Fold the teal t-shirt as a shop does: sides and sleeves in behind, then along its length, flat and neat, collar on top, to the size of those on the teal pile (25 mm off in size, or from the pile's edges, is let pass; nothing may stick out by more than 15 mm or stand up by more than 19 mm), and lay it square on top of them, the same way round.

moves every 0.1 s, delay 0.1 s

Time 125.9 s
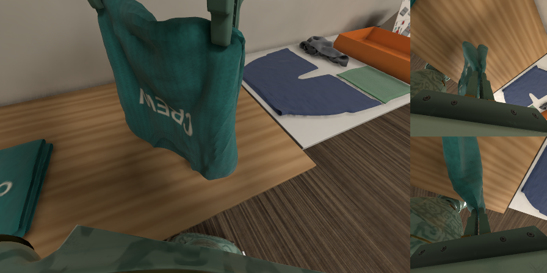C554 R504517296507599509557489581005e567485276 L457517330506599509557489581006e398492288 E509554

R481502505498512502500 L498501524499513502500
R482502505499512502500 L499502523499512502500
R482504506499512502500 L500503522499512502500
R481506506499513502500 L500505523499513502500
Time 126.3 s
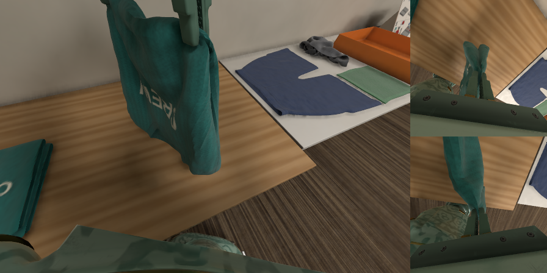C554 R496518299506600505571493570005e559486278 L456518340505600505571493570006e404491291 E509554

R480507507499513502500 L500507523499513502500
R481508507499512503500 L501508522499512502500
R481509507499512503500 L501508520500512502500
R482509508499511502500 L502509520500512501500
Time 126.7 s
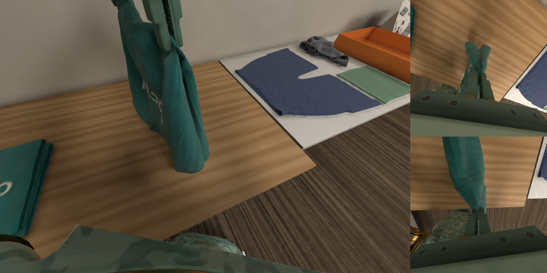C554 R488521302503600502583496555005e551489281 L456521350503600501583497555006e413491296 E509554

R483509507499510502500 L502509518500510501500
R486508506500509502500 L502508514500508501500
R491506504500507501500 L502505509500506501500
R494503503500504501500 L502503506500505501500
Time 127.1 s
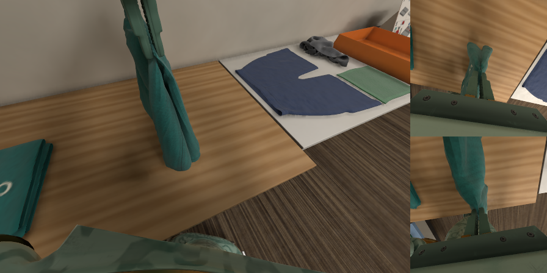C555 R481525305501600500591499542005e545493282 L457526358501600500591499542006e419493299 E509554

R497501501 L501501503
R499500500500501500500
hold
hold
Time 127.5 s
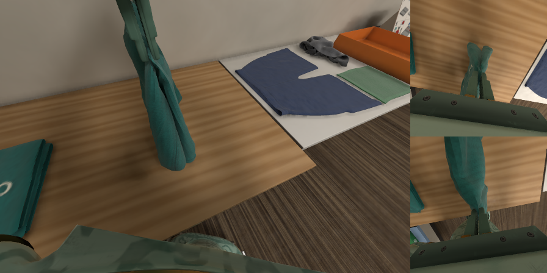C554 R479527307500600500592500538005e543494283 L457527360500600500592500538006e422493301 E509554

hold
hold
hold
hold
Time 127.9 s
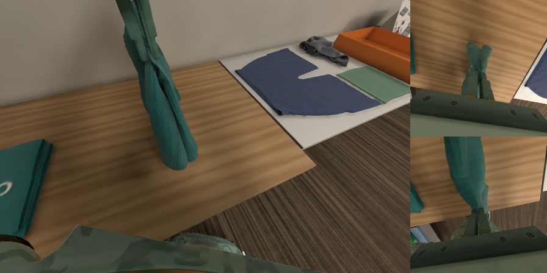C554 R479527307500600500592500538005e543494283 L457527360500600500592500538006e421493301 E509554

hold
hold
hold
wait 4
R502502499 L502502500
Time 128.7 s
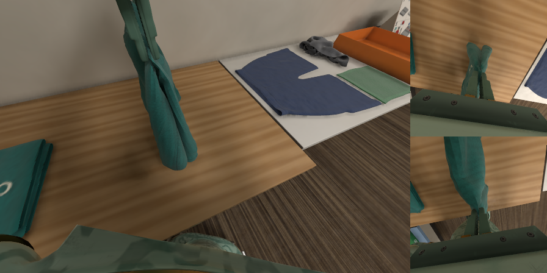C554 R479527307500600500592500538005e543494283 L457527360500600500592500538006e421493301 E509554

R504505500e505506505 L504505501
R508508503e508509508 L508509503
R511510504 L511511504
R513510504 L513510504
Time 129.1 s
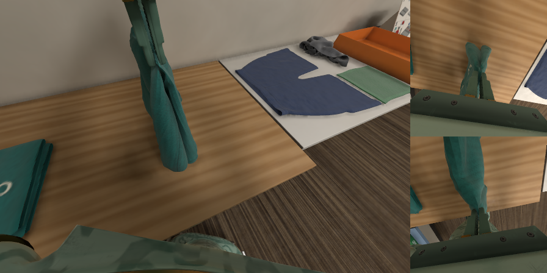C554 R481529307500600500592500538005e545497285 L459530361500600500592500538006e422495302 E509554

R514509505 L514508505
R515508506 L515507505
R516507506 L516507506
R516506506 L516506506
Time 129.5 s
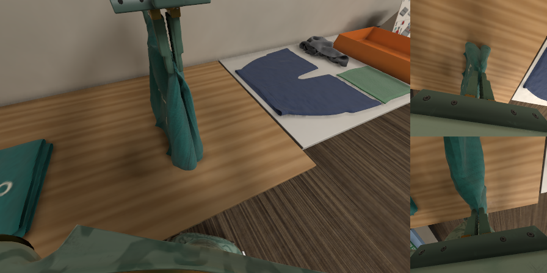C554 R488534310500600500592500538005e552500287 L465534364500600500592500538006e427497304 E509554

R517505506 L517506506
R517505506 L517505506
R518504506 L518504507
R518503507 L518503507
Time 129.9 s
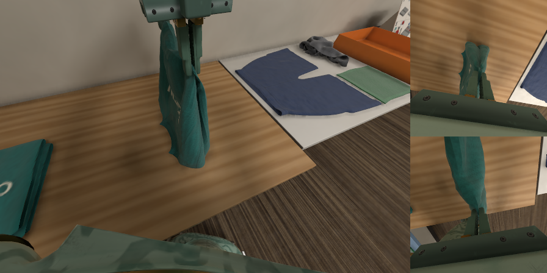C554 R495536313500600500593500538005e559501289 L473536367500600500592500538006e435500306 E509554

R517502507 L517502507
R513500505 L513501505
R509499503 L510499503501500500500
R504499501
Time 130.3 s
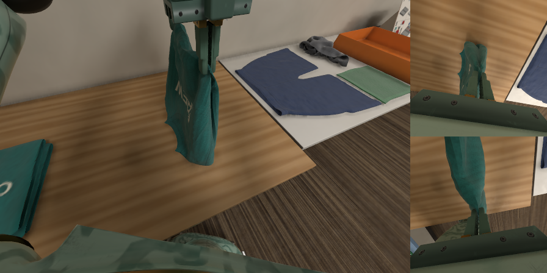C554 R501537316500600500592500538005e564502289 L479537369500600500592500538006e446502307 E509554

L501499500
hold
R500499499
hold
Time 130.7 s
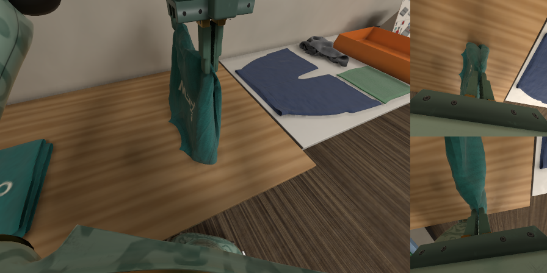C554 R502537316500600500592500538005e565502289 L480537370500600501592500538006e448503308 E509554

hold
hold
R500499499 L500499499
hold
